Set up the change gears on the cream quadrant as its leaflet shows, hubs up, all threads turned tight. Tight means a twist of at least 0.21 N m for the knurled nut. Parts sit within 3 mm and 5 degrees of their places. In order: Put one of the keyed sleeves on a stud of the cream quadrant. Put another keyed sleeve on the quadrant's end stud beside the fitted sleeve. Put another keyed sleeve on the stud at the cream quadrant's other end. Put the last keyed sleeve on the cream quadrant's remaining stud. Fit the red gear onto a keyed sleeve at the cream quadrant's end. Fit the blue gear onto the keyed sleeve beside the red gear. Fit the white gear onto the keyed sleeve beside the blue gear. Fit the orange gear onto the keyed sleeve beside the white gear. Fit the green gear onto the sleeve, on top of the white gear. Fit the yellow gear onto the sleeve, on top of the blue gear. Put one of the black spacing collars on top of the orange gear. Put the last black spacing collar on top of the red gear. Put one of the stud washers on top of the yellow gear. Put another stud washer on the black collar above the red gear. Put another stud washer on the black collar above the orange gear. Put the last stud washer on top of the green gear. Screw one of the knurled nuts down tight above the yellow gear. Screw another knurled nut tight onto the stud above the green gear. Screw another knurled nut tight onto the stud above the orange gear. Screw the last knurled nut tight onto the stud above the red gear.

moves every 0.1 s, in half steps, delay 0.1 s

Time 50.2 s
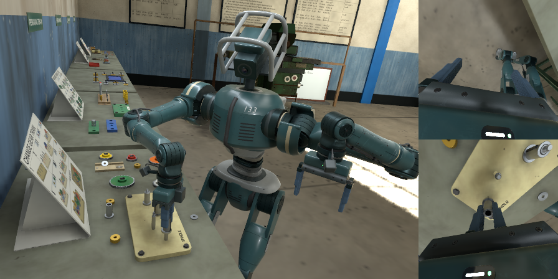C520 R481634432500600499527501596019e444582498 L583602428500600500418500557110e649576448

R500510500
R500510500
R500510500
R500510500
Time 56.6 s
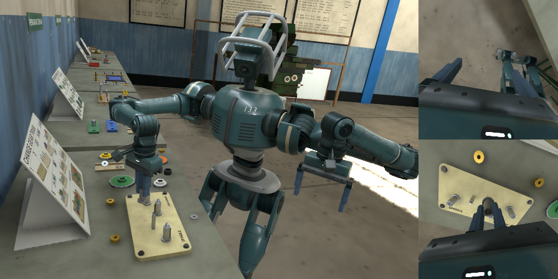C520 R464622450499600499416500555019e427576516 L583602428500600500418500557110e649576448

R541508487500492498500
R519506495
hold
R500500500500500500500
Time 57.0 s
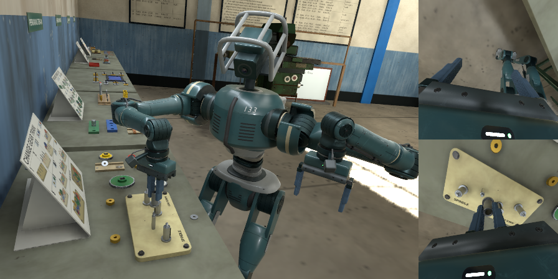C520 R470623449500600499414500552019e429576512 L583602428500600500418500557110e649576448

hold
R500500498
R501502496
R501502492
R500502490
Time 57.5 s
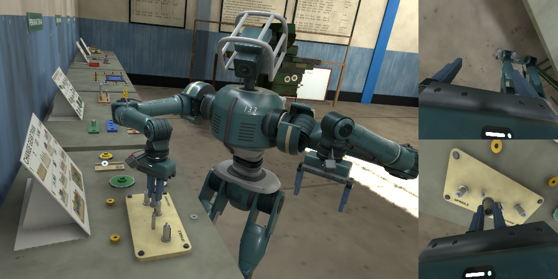C520 R470623448500600500414500551019e430576512 L583602428500600500418500557110e649576448

R500502490
R500502490
R502504489
R502504489
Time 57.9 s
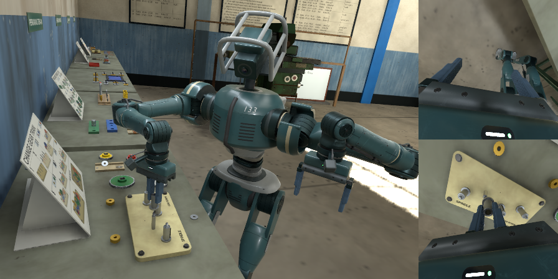C520 R470624445500600500414500551019e431577510 L583602428500600500418500557110e649576448

R500504490
R501504492
R501506494
R500508498
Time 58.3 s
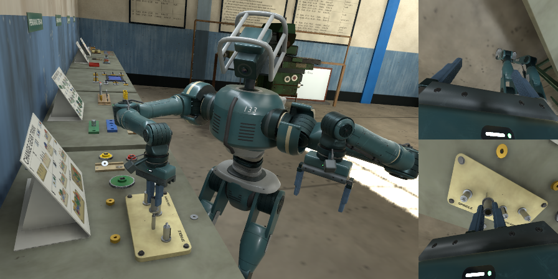C520 R470625444500600500414500551019e432577509 L583602428500600500418500557110e649576448

R500510500
R500510500
R500510500
R500510500
